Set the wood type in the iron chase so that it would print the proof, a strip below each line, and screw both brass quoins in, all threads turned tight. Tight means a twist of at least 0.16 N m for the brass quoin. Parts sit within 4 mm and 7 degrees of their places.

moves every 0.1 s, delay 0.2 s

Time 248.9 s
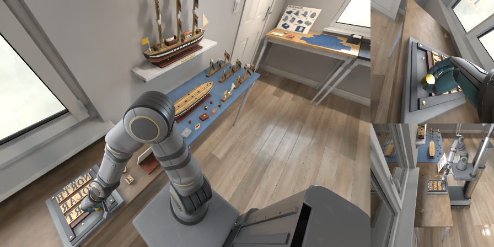C549 R415660280501600500401501488021t513523604i520557605m505556605e485550302 E452550

R499499501501552500500i499494498
R499499501501553499500t502517495i499495499m500495498
R499500501500555499500i499496499e473512498
R500500501500557499500t502516495
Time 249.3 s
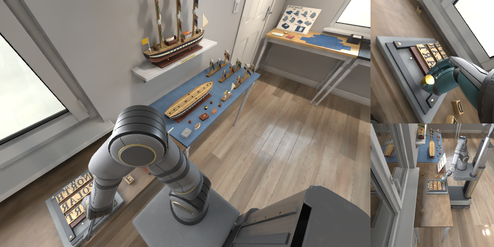C549 R414660280499600500410499544021t513522604i520555605m505555605e483549289 E452550

R500500501500562499500i499496499m500496499
R500500501500567499500t502515496
R500500501499571499500i499497499m500497499
R500500501499572500500t501515496
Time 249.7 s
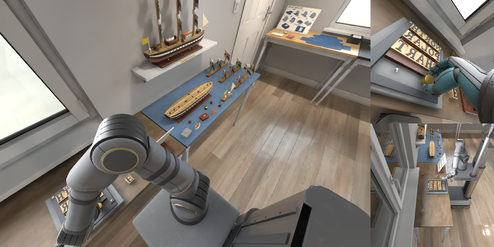C549 R415659280499600500456500590021t513522604i520555605m505555605e473553288 E452550

R500500501500573500500
R499500501500573500500
R499500501500573499500
R499500501499569499500t501511497
